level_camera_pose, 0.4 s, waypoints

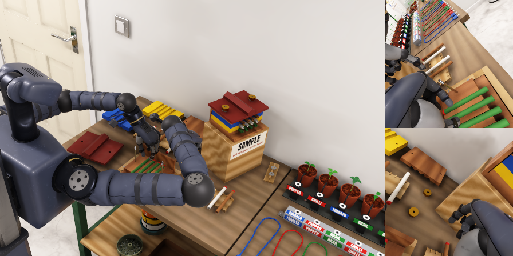R 45 1022 1180, -1 100 1, 63 0 77, 47, tips 15 4 124, 15 89 125, 7 44 74, -10 40 66, -22 39 60. L -100 1053 1188, 0 100 -1, -86 1 52, 9, tips 15 -30 125, 15 -64 125, 6 -44 73, -10 -40 66, -21 -39 59. Base. Camera 1153, 4 61 79, 100 -7 0
R511755545499600501563500577047t500500500i500500500m500500500r500500500l500500500 L475763547500600499414501552009t500500500i500500500m500500500r500500500l500500500 B500500500

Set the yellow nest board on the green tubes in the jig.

R504759566494600505563500577047 L469757573499600494403501524047t500525500i500475500m500501501r500500499l500499499
